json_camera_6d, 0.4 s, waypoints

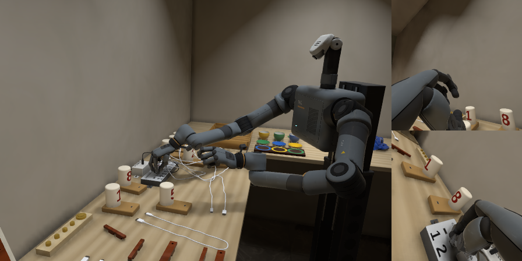R -180 189 1387, -23 94 24, -91 -13 -39, 0, tips 17 41 123, 24 49 125, 6 55 125, -14 43 56. L 20 122 1167, -87 37 33, 49 55 68, 12, tips 17 -26 107, 26 -66 109, 6 -44 75, -13 -41 67. Base. Camera 607, 3 -96 -26
{"right": {"position": [-0.180, 0.189, 1.387], "rotation": [0.336, 0.305, -0.891, -0.913, -0.126, -0.388], "gripper": 0.000, "thumb": [0.017, 0.041, 0.123], "index": [0.024, 0.049, 0.125], "middle": [0.006, 0.055, 0.125], "ring": [-0.014, 0.043, 0.056]}, "left": {"position": [0.020, 0.122, 1.167], "rotation": [-0.067, -0.752, 0.655, 0.493, 0.546, 0.677], "gripper": 0.012, "thumb": [0.017, -0.026, 0.107], "index": [0.026, -0.066, 0.109], "middle": [0.006, -0.044, 0.075], "ring": [-0.013, -0.041, 0.067]}, "base": [0.000, 0.000, 0.000]}

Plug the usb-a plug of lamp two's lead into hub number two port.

{"right": {"position": [-0.182, 0.213, 1.402], "rotation": [0.332, 0.303, -0.893, -0.919, -0.109, -0.378], "gripper": 0.000, "thumb": [0.025, 0.084, 0.095], "index": [0.022, 0.024, 0.111], "middle": [0.006, 0.029, 0.109], "ring": [-0.013, 0.043, 0.056]}, "left": {"position": [0.021, 0.122, 1.167], "rotation": [-0.066, -0.752, 0.655, 0.491, 0.547, 0.678], "gripper": 0.012, "thumb": [0.017, -0.026, 0.107], "index": [0.026, -0.067, 0.109], "middle": [0.006, -0.044, 0.075], "ring": [-0.013, -0.041, 0.066]}, "base": [0.000, 0.000, 0.000]}
